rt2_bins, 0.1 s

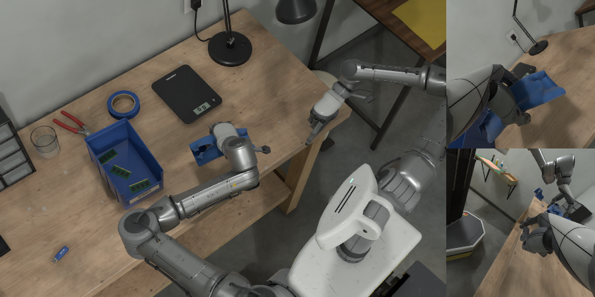R 425 -422 71, 1 18 -98, 3 98 18, 0, tips 27 86 102, 31 118 132, 5 43 71, -10 41 64. L 567 -124 131, 16 -6 -99, -90 40 -17, 57, tips 12 -13 134, 25 -90 136, 6 -83 136, -12 -85 133. Base. Camera -20 543 1586, 34 -38 -86, -68 -73 5

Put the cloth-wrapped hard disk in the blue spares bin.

0 128 128 128 128 128 128 255 128 128 128 128 128 128 128 128 128 128 128 128 134 138 135 129 129 115 150 128 128 128 128 128 128 128 128 128 128 128 128 128 128 128
